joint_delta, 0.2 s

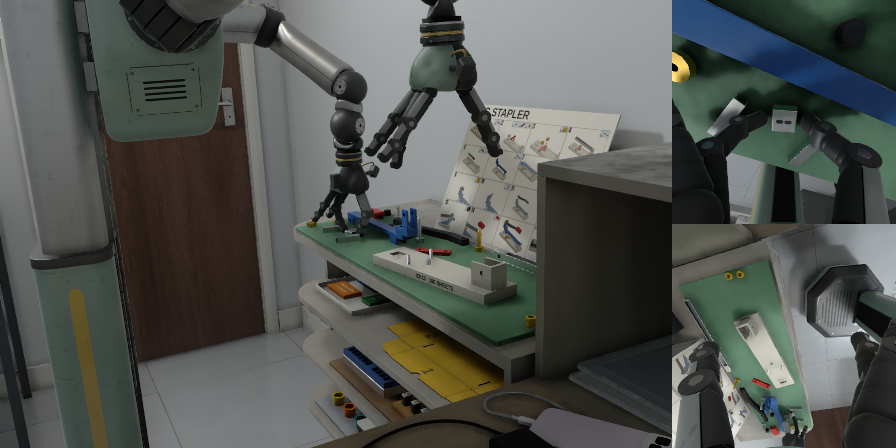R joints 130 51 -122 130 -75 18 -16, 419 -252 1052, 1 0 -100, -100 0 -1, 126, tips 0 -76 145, 23 99 132, 0 74 147, -23 103 129. L joints 91 53 -124 111 -60 -11 -97, 430 299 807, -1 2 -100, 46 -89 -2, 32, tips 0 26 145, 23 -101 130, 0 -24 146, -23 -101 130. Torso joints 762. Base. Camera 30 -1125 1203, 24 94 -25, 96 -26 -6

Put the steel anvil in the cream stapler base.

R501500500501500500500500t500500500i500503497m500499500r500500500 L501499500501497501502481t500489500i500498498m500510500r500498498 B500500500
